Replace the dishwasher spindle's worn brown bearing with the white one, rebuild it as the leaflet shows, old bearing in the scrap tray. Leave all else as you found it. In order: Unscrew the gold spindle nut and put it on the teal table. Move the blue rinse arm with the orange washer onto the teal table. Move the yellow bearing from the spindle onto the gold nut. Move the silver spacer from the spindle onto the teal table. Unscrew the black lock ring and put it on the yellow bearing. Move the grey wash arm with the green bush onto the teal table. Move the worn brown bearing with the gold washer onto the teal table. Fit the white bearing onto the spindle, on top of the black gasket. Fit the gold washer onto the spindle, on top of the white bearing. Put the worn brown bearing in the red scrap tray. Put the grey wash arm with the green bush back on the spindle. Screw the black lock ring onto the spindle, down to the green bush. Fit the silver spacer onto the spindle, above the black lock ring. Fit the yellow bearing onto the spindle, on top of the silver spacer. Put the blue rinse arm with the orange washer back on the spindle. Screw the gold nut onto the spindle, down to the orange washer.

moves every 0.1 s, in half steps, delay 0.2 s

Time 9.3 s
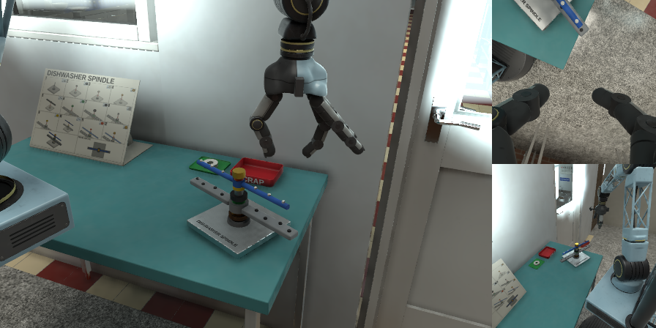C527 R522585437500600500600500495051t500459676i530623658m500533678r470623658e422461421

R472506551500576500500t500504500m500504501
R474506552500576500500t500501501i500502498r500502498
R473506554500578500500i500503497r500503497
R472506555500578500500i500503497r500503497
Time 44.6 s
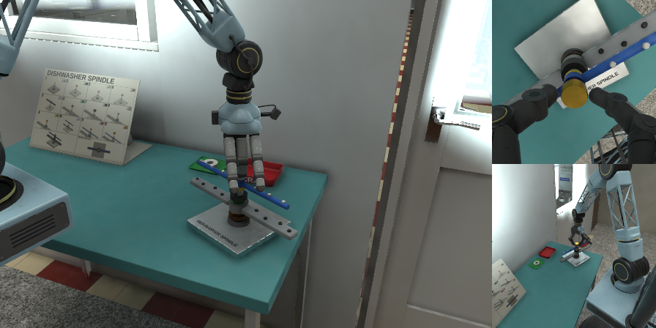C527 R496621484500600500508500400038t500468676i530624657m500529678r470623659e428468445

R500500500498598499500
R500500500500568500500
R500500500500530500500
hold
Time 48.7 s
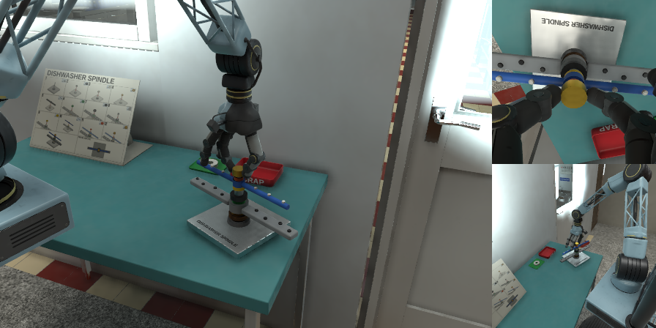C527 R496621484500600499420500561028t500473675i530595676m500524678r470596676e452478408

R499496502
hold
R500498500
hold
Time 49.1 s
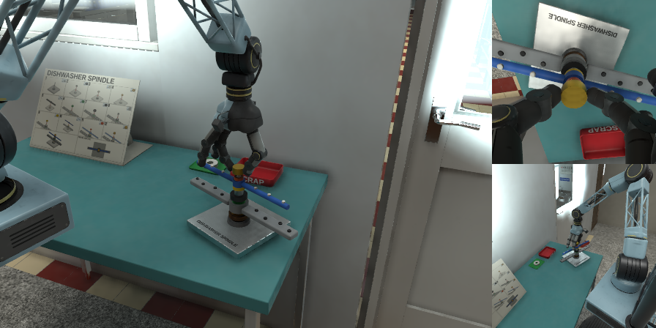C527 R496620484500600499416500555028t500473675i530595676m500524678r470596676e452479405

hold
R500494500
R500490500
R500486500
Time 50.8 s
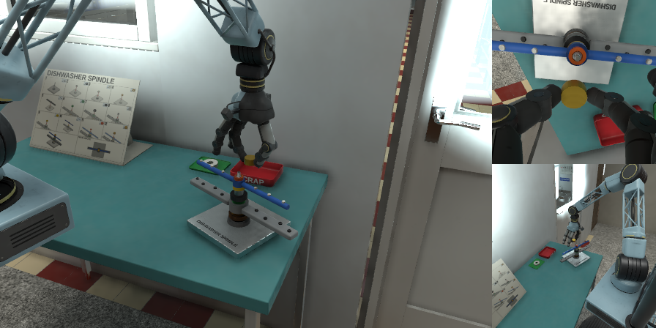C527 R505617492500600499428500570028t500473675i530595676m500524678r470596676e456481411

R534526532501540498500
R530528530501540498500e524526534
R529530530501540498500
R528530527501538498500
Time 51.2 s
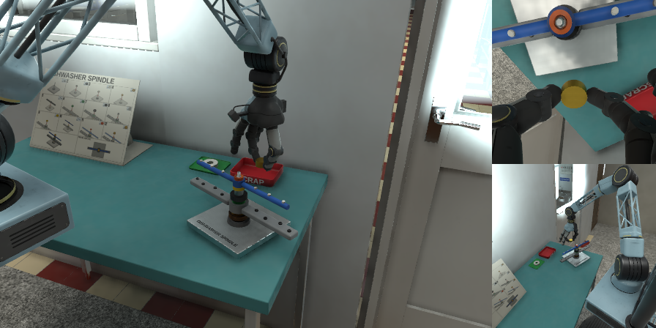C527 R512623499499600500451500587028t500473675i530595676m500524678r470596676e461486419

R526530526501538498500
R524532525500538500500
R527536524500540500500
R525536524501540498500
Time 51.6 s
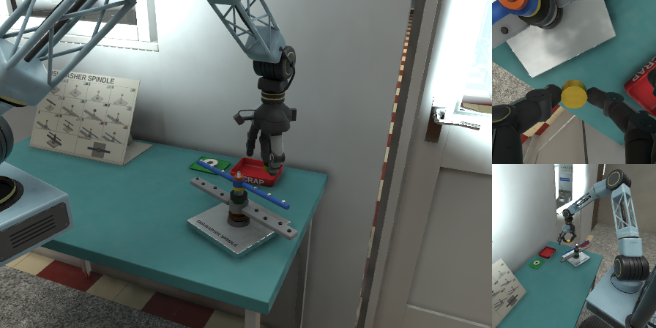C527 R517629505500600500474500596028t500473675i530595676m500524678r470596676e466491427

R523540523501540498500
R523540523501540498500
R523546523500540500500
R523550523501538498500
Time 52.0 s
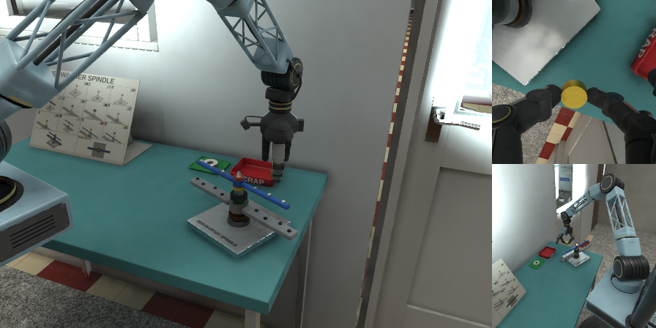C527 R523637510499600500506500600028t500473675i530595676m500524678r470596676e469497435

R522558520501538498500e521540537
R517566516501534498500e522542535
R511570511500522500500e522544529
R504568506501510498500e520540524
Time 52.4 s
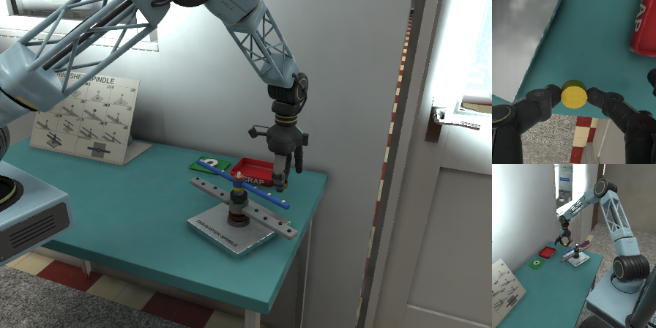C527 R527648514499600500533500594028t500473675i530595676m500524678r470596676e473504443

R501550503501502498500
R501532498
R501514498
hold
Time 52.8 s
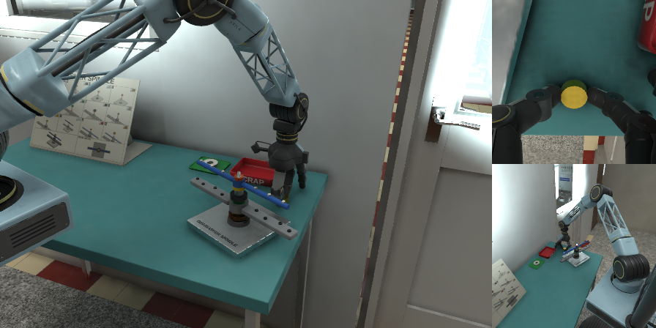C527 R528661516499600500540500592028t500473675i530595676m500524678r470596676e477512448

hold
R500506500500500500500t500506498m500490497
Rt500500501m500499500
Rt500499500m500501500
hold
Rt500499500m500501500
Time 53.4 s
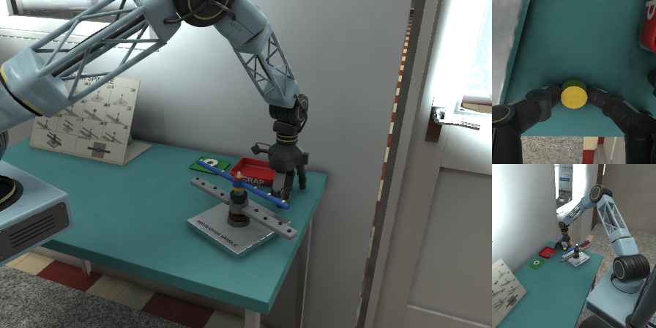C527 R528661516500600500540500592029t500473676i530595676m500525678r470596676e478513448

R498504499t500498500i500502499m500501500r500502499
R498496499t500494500i500504498m500506500r500504498
R498482499t500492500i500516492m500507500r500515491
R498454499500500500500i500520489r500517490
R497428497500504500500t500497500i500516490m500502500r500516490
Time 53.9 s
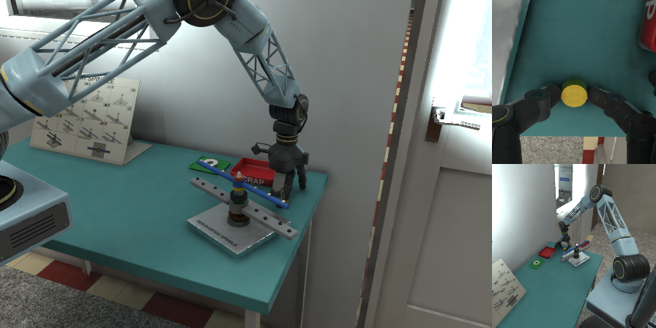C527 R528661516500600500540500592033t500471675i530596675m500527678r470598675e477513448

R492408492500508500500i500515489r500515489
R485398485500514500500i500510492r500511491
R475396476499516502500i500508494e452428464
R468400469499518502500i500504497e448428463
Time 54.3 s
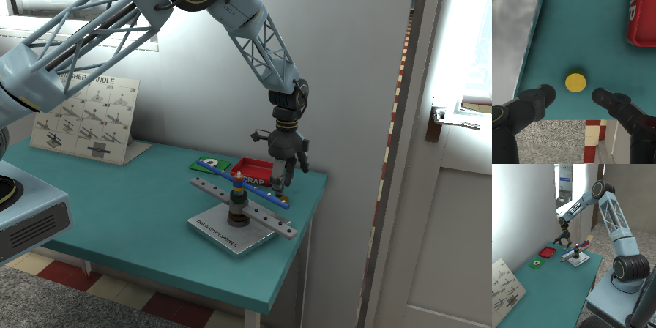C527 R528648515500600500542500591044t500465675i530616664m500533678r470616664e473505445

R459410459499520502500r500502498e441428460
R449416452499522502500
R439426444499522502500
R435438438499520502500i500501499
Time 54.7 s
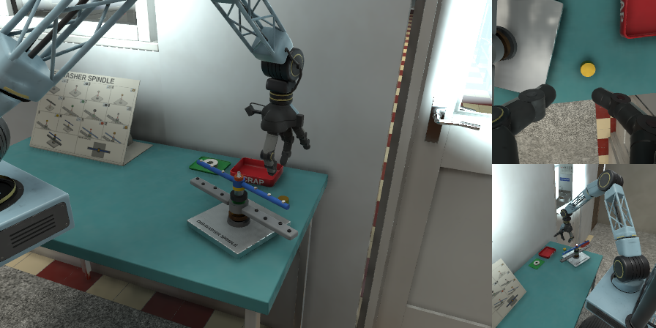C527 R522628509501600500553499585044t500465675i530624657m500532678r470624658e461489438

R430456431499518502500
R428470430499518502500
R433490437499514502500i500502498
R445508446498510504500
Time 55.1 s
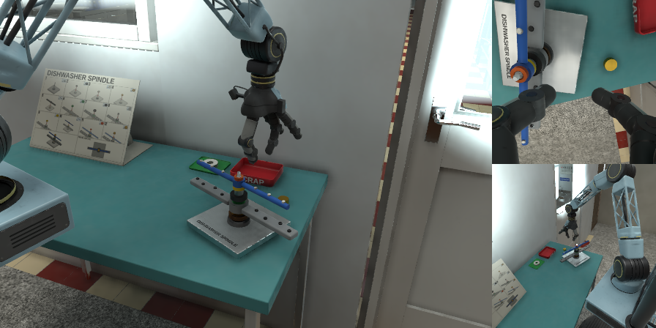C527 R509615497501600501565499576044t500465675i530623658m500532678r470625657e445475430

R462528462498506504500
R477542477e512506497
R491552492e529516504
R497556497e535522510
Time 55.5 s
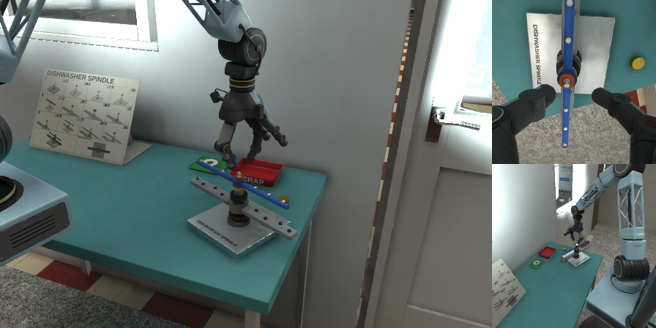C527 R497616485500600500571500571044t500465675i530623659m500532678r470625657e436468426

R500546500e529518513
R499530502e518512508
hold
R500504500
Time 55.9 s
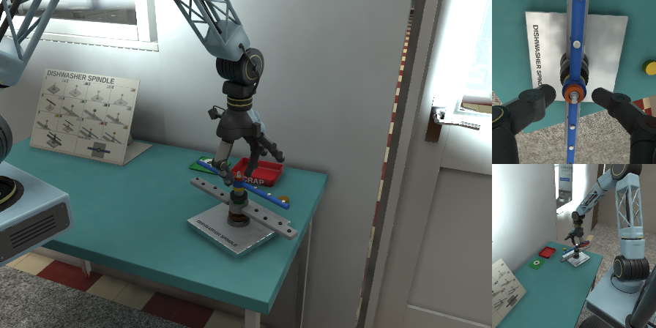C527 R496627484499600500571500570044t500465675i530623659m500532678r470625657e442472428

hold
hold
Rt500502500i500502498m500497500
Rt500504500m500496500
Rm500496500
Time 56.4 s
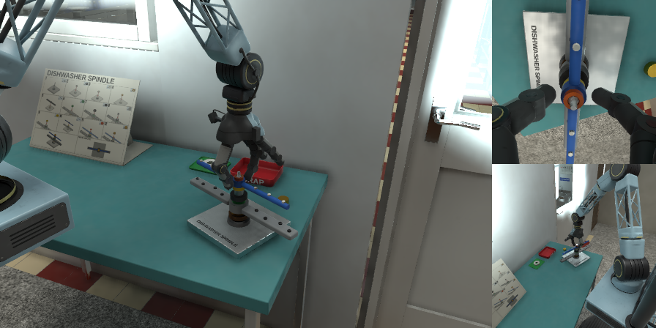C527 R496628484500600500571500571044t500465675i530623659m500532678r470625657e443473428

Rt500504500m500496500
Rt500504501m500496501
Rm500496501
Rt500504500m500496500
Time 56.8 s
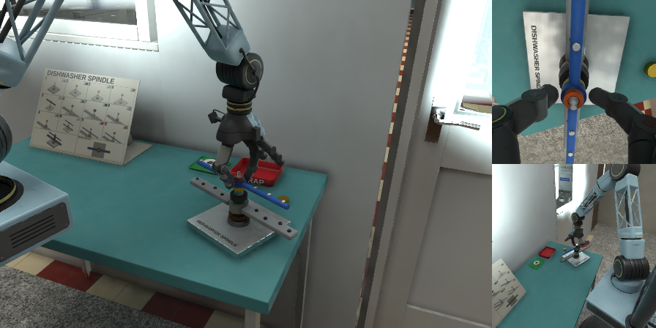C527 R496628484500600500571500571036t500469675i530622659m500528678r470625657e443473428

Rt500505500m500494500
R501494498t500501500m500498500
R501488498t500505498i500501499m500491497r500498502
R500478500t500510496i500497502m500482493r500493506
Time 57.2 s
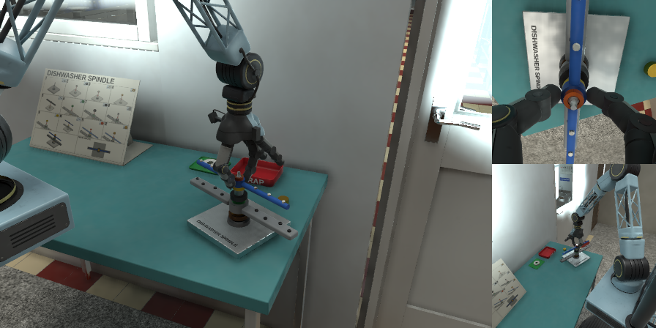C527 R496628484500600500571500571029t500472676i530622659m500525679r470625657e443473428

R500468500t500515495i500493505m500477491
R500458500i500492506m500478491r500492506
R500454500i500495504m500478491r500492506
R500460500i500498501r500492506
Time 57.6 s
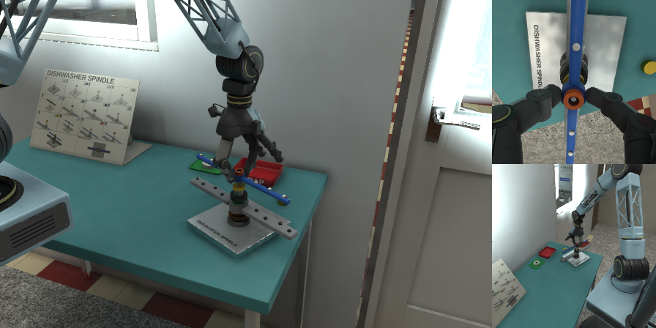C527 R496624484500600500571500571027t500474675i530616664m500523678r470620661e441471427

R500472500i500499500r500492505
Rr500492505
Ri500495503r500492505
R500500500i500493504r500492505
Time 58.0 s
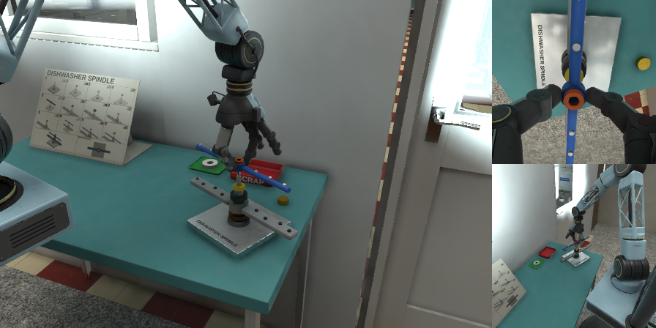C527 R496616484500600500571500571026t500474675i530608670m500523678r470609669e436468425

Ri500493504r500492505
hold
R495498502i500496502r500496502
R486494507
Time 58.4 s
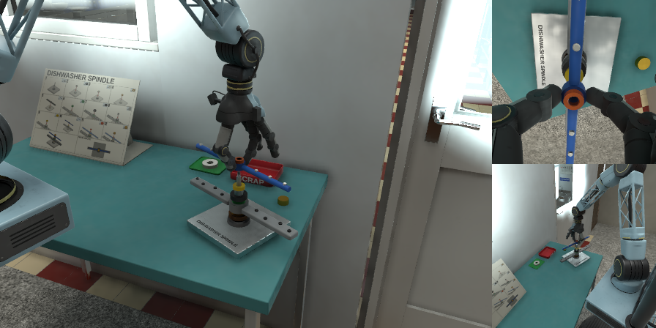C527 R496616484500600500571500571026t500474675i530602673m500523678r470600674e436468425

R468490514
R449486524500502500500i500497501r500499500
R428488532
R411490540500504500500i500497501r500498500
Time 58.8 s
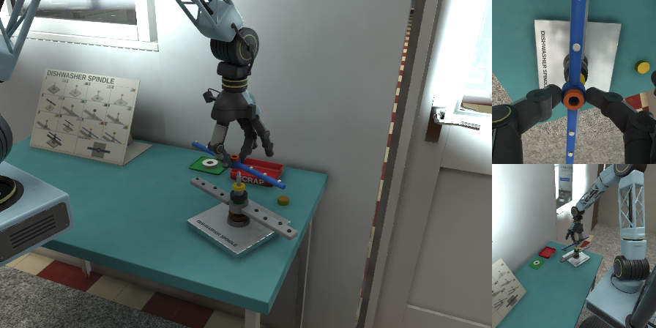C527 R492615486500600500571500570026t500474675i530599675m500523678r470597676e434467426

R401498544500506500500e458482517
R400504546500506500500
R401510544500506500500
R401514544499506502500
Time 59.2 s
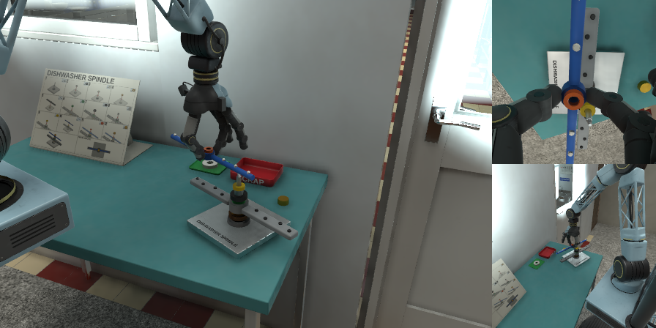C527 R474614494500600500573500568026t500474675i530596676m500523678r470595676e425463429

R401518545499506502500
R403520543501506503500
R403524543502506501500
R403526543502506501500
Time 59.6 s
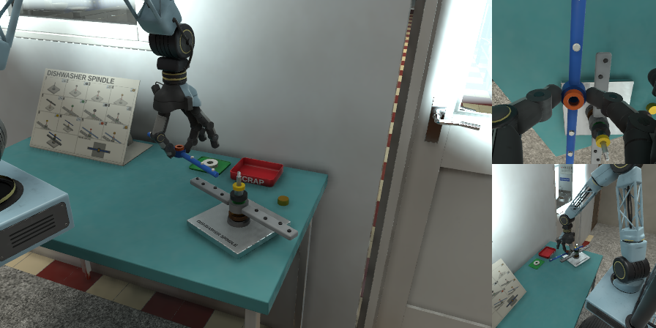C527 R454617503500600499576500565026t500474675i530595676m500523678r470595676e418461435

R402530545500506500500e492508540
R403532543500508500500e494510545
R404534542501508503500
R406536542501506503500
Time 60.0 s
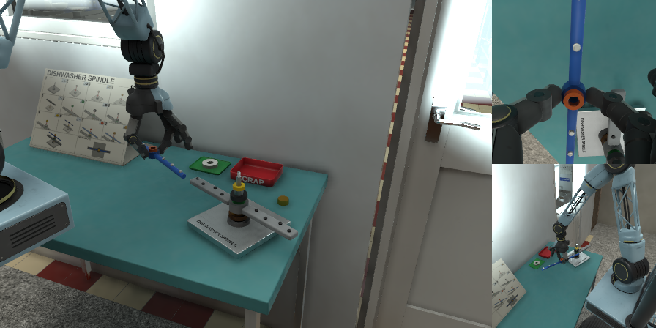C527 R434623512501600499579500561026t500474675i530595676m500523678r470595676e415462443

R408540541502506501500
R408542541500506500500
R408544541500506500500
R411548540502506501500
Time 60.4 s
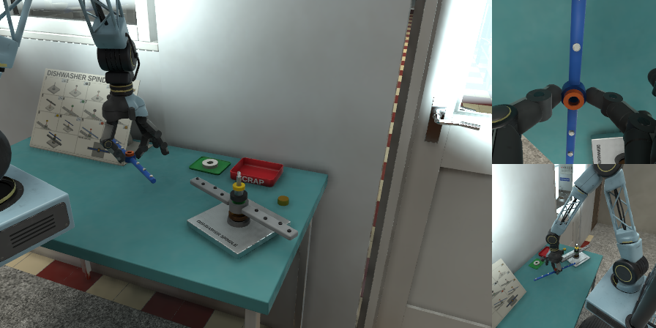C527 R415631521500600500582500557026t500474675i530595676m500523678r470595676e413465455

R414552539502506501500
R417558536
R425564533502502501500
R439566526502502501500e469542578
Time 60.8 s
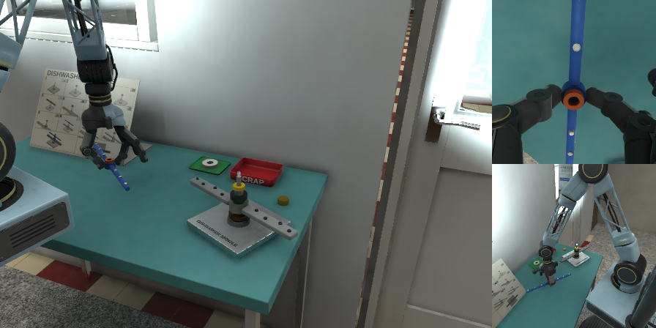C527 R397641529500600500585500553026t500474675i530595676m500523678r470595676e407470471

R460564518e475542570
R481560509e481540559
R493550501e486532544
R501536498e490522528
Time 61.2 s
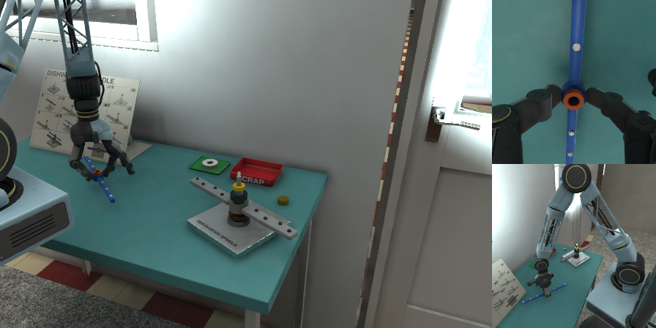C527 R386654534500600500585501552026t500474675i530595676m500523678r470595676e401479487

R501520498e491512516
Re495506507
hold
hold
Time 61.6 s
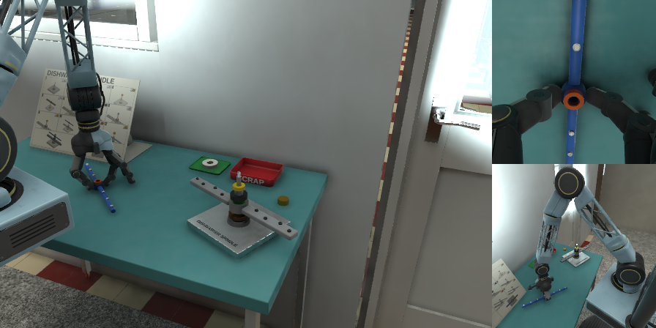C527 R385661534499600500585500552026t500474675i530595676m500523678r470595676e399484494

hold
Rt500510497i500499500m500483494
Rt500504499m500494498
Rt500499500i500501500m500501500
Ri500501500
Rt500499500
R500498500t500499500m500500499
R500488500t500497500i500502499m500503500r500502499
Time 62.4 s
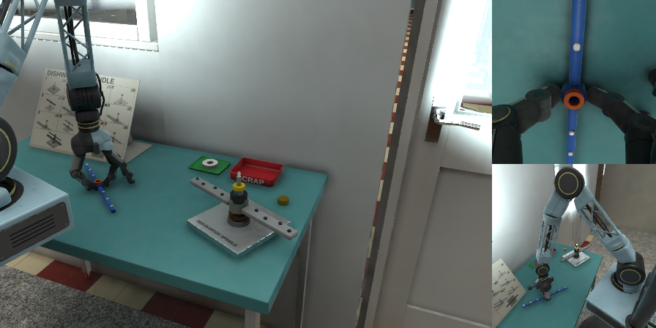C527 R385661534500600500585500552030t500472676i530596676m500525678r470595676e398484494

R500474500t500493500i500511494m500507500r500511495
R503454499t500493500i500517490m500507500r500516491
R506436496t500496500i500516490m500504500r500517490
R524426489t500499500i500516489r500516489
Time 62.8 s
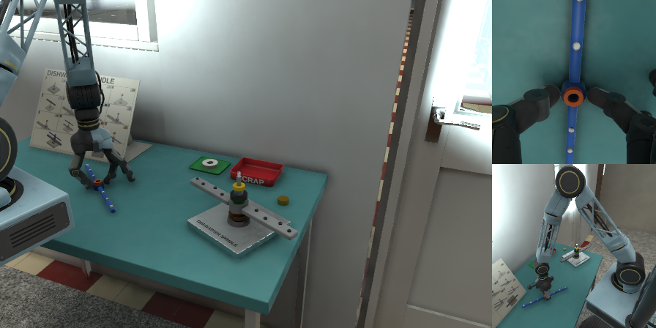C527 R385660534500600500585500553033t500471676i530596676m500527678r470596675e399482492

R543424481498498499500i500512491r500512492
R564430473498496499500i500509493r500509493e542460416
R575436467499496502500i500506495r500507495
R586444461499496502500i500504497
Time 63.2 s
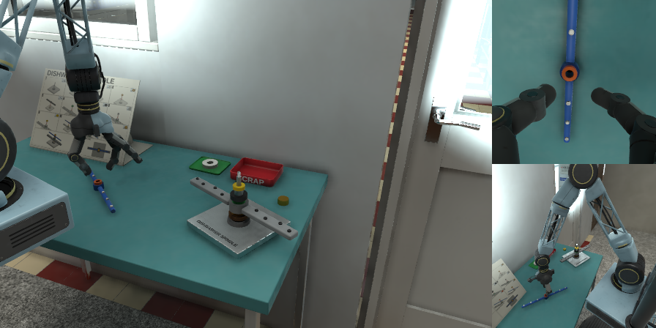C527 R390645532500600501585500553043t500466676i530618662m500532678r470618663e402473479

R592448459499494502500
R593454459498494499500
R596456458498494499500
R597460457498494499500
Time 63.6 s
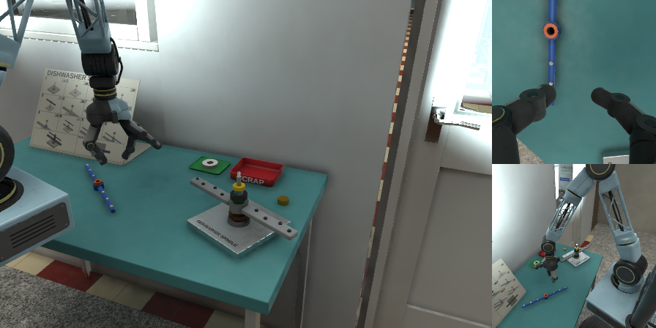C527 R406633525500600501583500556043t500466676i530625657m500532678r470624657e410466461

R598462455500492500500
R598466455500492500500
R599468456500494500500e519492450
R599472456498494499500e521496455
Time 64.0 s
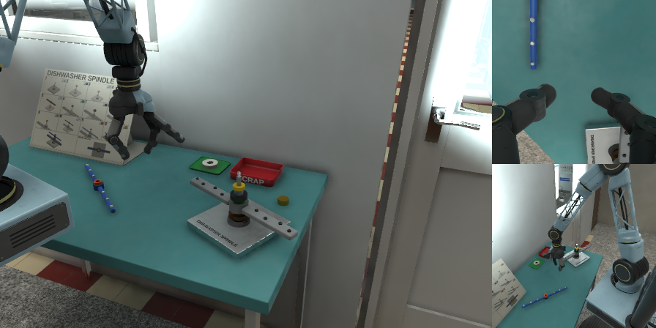C527 R426624516500600501580500560043t500466676i530625657m500532678r470624657e413462447

R602474454498494499500
R600476454498492499500
R601476456498492499500
R602480454498494499500
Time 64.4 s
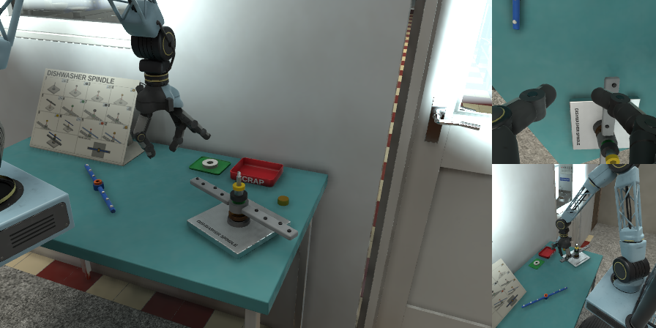C527 R446618507499600500577500564043t500466676i530625657m500532678r470624657e417461437

R602484454501494498500
R603488453501494498500
R603492453
R601498456498496499500e547518477
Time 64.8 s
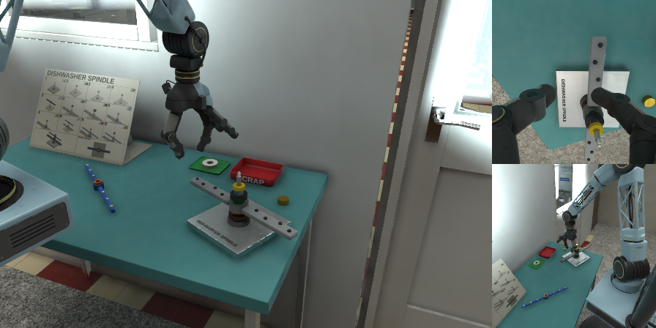C527 R467614498499600500574500568043t500466676i530625657m500532678r470624657e421462431

R596506458498496499500
R579516462
R560528471501498498500
R535542484
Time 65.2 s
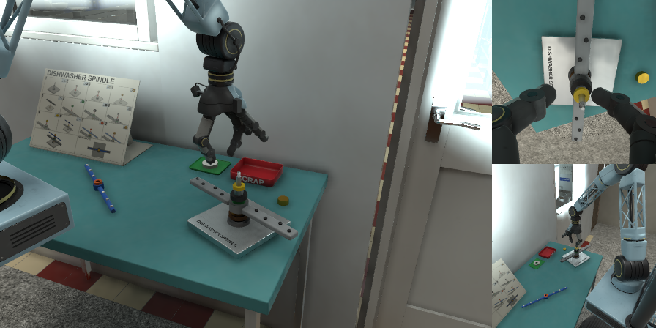C527 R487613488499600500571501570043t500466676i530625657m500532678r470624657e430465426

R516554494
R504562500
R500564500
R498552499
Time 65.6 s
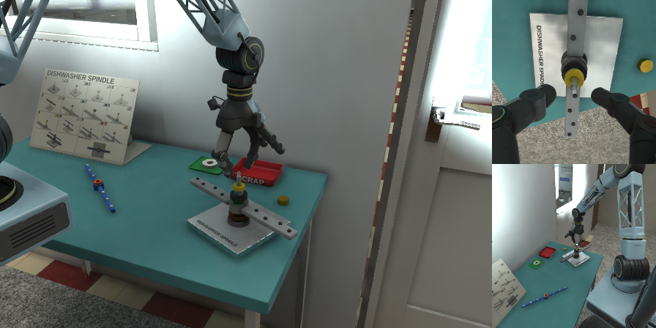C527 R496621484499600500571500571043t500466676i530625657m500532678r470624657e439470426

R497534501
R497516501
hold
hold
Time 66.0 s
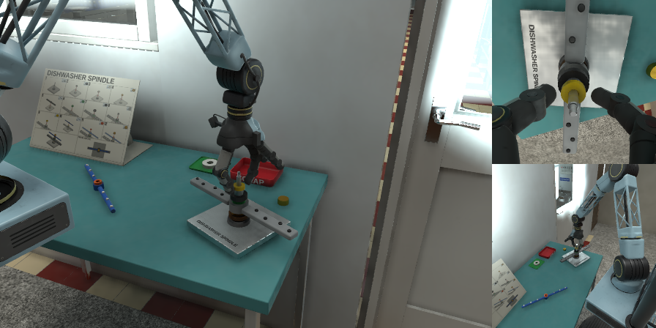C527 R496632484500600500571500571043t500466676i530625657m500532678r470624657e445474429

hold
Rt500503500m500497500
Rt500505500m500495500
Rt500505500
Rt500505500m500495500
Rt500505500m500495500
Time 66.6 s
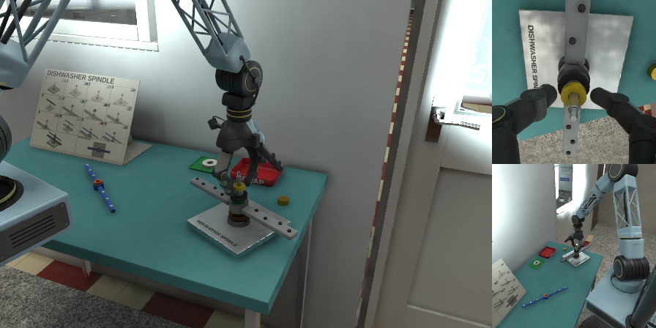C527 R496633484500600500571500571039t500468676i530625657m500530678r470624657e446475430

Rt500505500m500495500
Rt500501500m500499500
R500498500t500503499i500499501m500495498
R500494500t500506498i500495504m500489496r500496504
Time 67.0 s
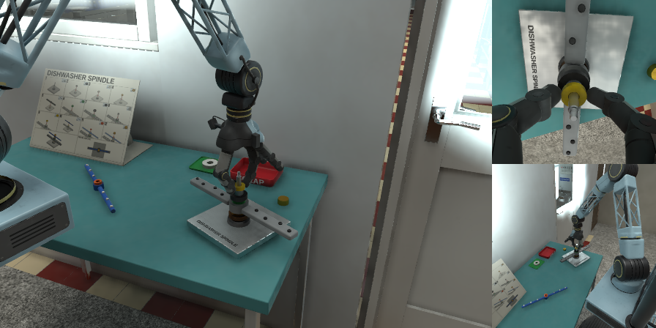C527 R496632484500600500571500571029t500472676i530625657m500525678r470624657e446475430

R500486500t500509497i500493506m500485495r500493506
R500474500t500509497i500493506r500492507
R500462500t500510497i500492506r500490508e481486483
R500450500i500492506r500492506e474480480
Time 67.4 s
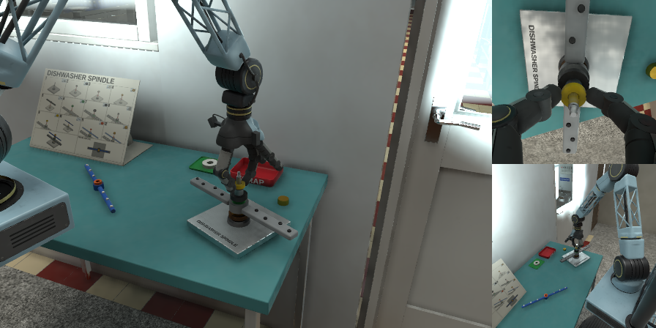C527 R496631484500600500571500571027t500473676i530621661m500524677r470621660e445474429

R501444498i500492506m500486496e470478483
R500454500i500492505r500496503e474482489
R500470500i500492505e483490493
R500488500
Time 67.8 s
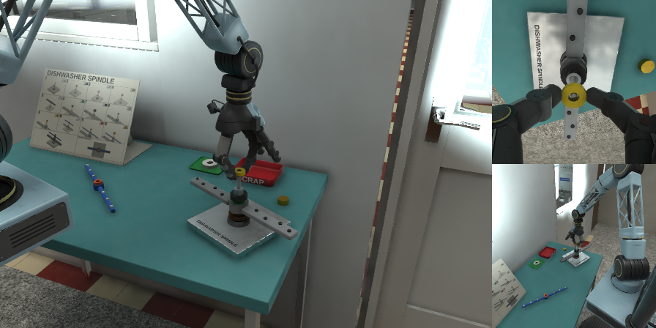C527 R496621484500600500570499571027t500474676i530611668m500524678r470610669e439470426

Ri500494503r500499501
hold
hold
R507492505i500495502
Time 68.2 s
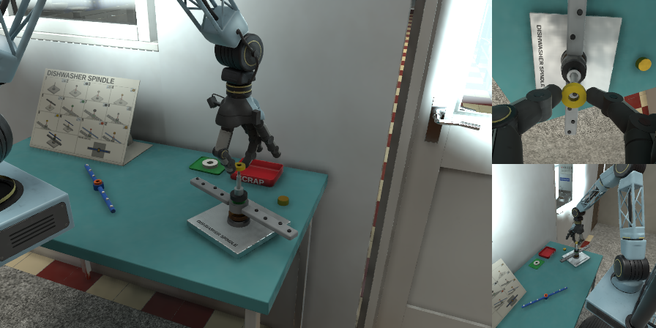C527 R496618484500600500571500571027t500474676i530604672m500524678r470609670e437469425

R512484512
R526480526i500495502r500501499
R540484539
R557498555
